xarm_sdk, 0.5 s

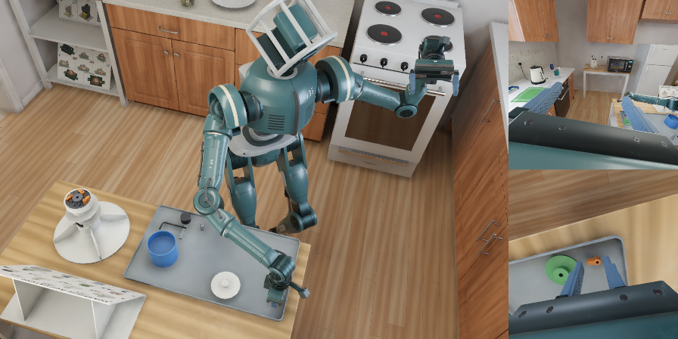R 565 -261 40, -1 0 -100, 74 -68 -1, 36. L 376 329 578, 78 -62 -7, -62 -76 -17, 110. Base. Camera 1063 -642 1394, -58 31 -76, 43 90 4
right.set_servo_cartesian([564.9, -261.0, 40.1, -179.6, 0.4, 47.5])
right.set_gripper_position(279)
left.set_servo_cartesian([375.6, 328.8, 577.9, -112.5, -79.5, -106.4])
left.set_gripper_position(850)
base.move(0.0, 0.0, 0.0)

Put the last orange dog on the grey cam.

right.set_servo_cartesian([563.8, -260.9, 19.7, -179.6, 0.3, 47.5])
left.set_servo_cartesian([375.9, 328.5, 578.2, -112.4, -79.5, -106.4])
base.move(0.0, -0.1, 0.0)
